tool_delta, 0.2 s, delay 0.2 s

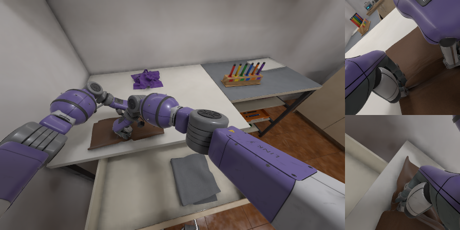R -234 512 305, 0 100 0, -98 0 -21, 0, tips 14 38 123, 21 48 125, 5 49 125, -12 47 122. L -256 511 433, 0 100 4, -98 1 -20, 2, tips 14 -38 123, 21 -58 125, 6 -50 125, -10 -41 58. Base. Head 0 49. Camera 1327, 0 75 66, 100 0 0

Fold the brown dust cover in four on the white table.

R500499502500501500500t508544474i496473484m501485492r500500500 L500501502500500500498t508458474i499522490m498521487r500498497 B500500500
